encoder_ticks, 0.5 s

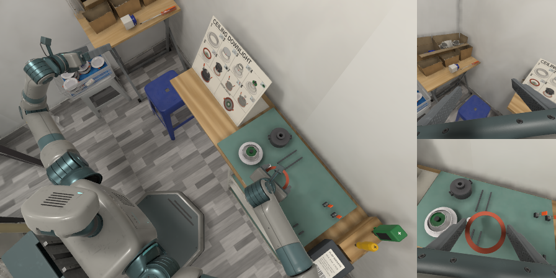R joints 104 60 -97 130 -113 82 77, 594 -302 139, 53 -5 -85, -9 -100 0, 103. L joints -2 70 54 137 66 -99 -119, 457 575 313, 83 25 -51, 45 -82 34, 128. Torso joints 644. Base. Camera 312 -281 1141, 20 27 -94, 69 -72 -6
3231,2729,949,3526,766,2980,2927,103,2030,2849,2666,3606,2796,921,694,128,644,0,0,2048

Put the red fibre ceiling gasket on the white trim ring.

3206,2530,959,3464,752,2973,2977,99,2031,2849,2668,3606,2797,920,694,128,644,0,0,2048
